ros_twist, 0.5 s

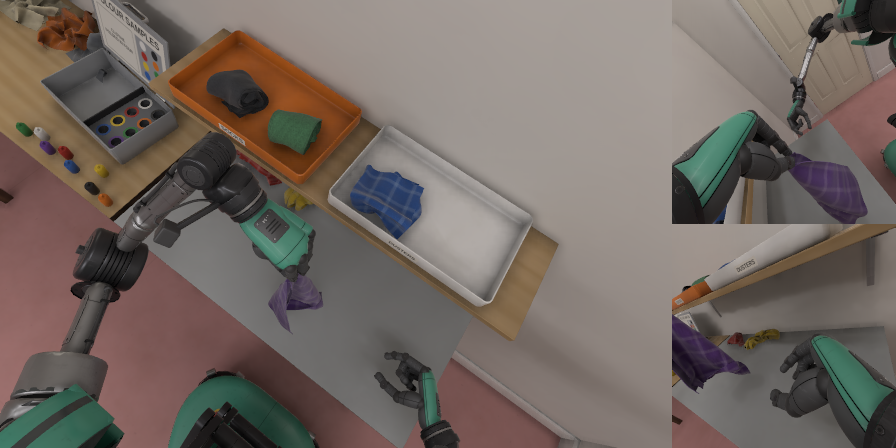R 454 -140 192, -6 86 -50, 99 11 7, 16, tips 15 25 124, 15 68 125, 6 43 74, -10 40 66, -21 39 60. L 445 103 404, -1 -25 -97, 2 97 -25, 0, tips 15 -38 125, 17 -52 126, 6 -45 63, -10 -43 56, -22 -42 51. Base. Camera 322 3 978, 38 15 -91, 58 -81 11

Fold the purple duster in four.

right_twist: {linear: {x: -0.009, y: 0.088, z: 0.011}, angular: {x: 0.11, y: 0.04, z: -0.16}}
right_gripper: {position: 0.015}
right_thumb: {thumb_x: 0.000, thumb_y: 0.000, thumb_z: 0.000}
right_index: {index_x: 0.000, index_y: 0.000, index_z: 0.000}
right_middle: {middle_x: 0.000, middle_y: 0.000, middle_z: 0.000}
right_ring: {ring_x: 0.000, ring_y: 0.000, ring_z: 0.000}
right_little: {little_x: 0.000, little_y: 0.000, little_z: 0.000}
left_twist: {linear: {x: 0.027, y: -0.001, z: 0.000}, angular: {x: 0.02, y: 0.00, z: 0.05}}
left_gripper: {position: 0.000}
left_thumb: {thumb_x: 0.000, thumb_y: 0.000, thumb_z: 0.000}
left_index: {index_x: 0.000, index_y: 0.000, index_z: 0.000}
left_middle: {middle_x: 0.000, middle_y: 0.000, middle_z: 0.000}
left_ring: {ring_x: 0.000, ring_y: 0.000, ring_z: 0.000}
left_little: {little_x: 0.000, little_y: 0.000, little_z: 0.000}
cmd_vel: {linear: {x: 0.000, y: 0.000}, angular: {z: 0.000}}
